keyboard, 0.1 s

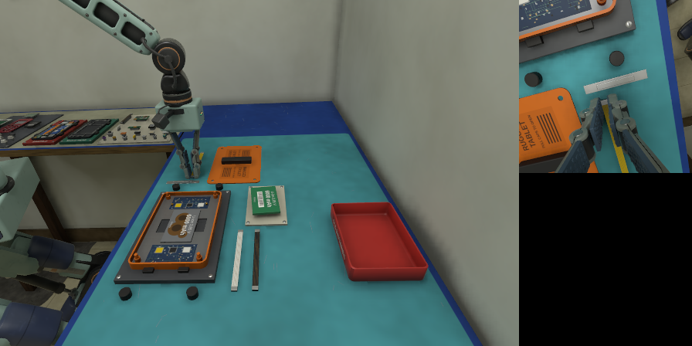R -193 380 659, 1 100 0, -100 1 3, 9. Base. Camera 400, -2 52 86, 100 4 0

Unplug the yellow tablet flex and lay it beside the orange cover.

> z10
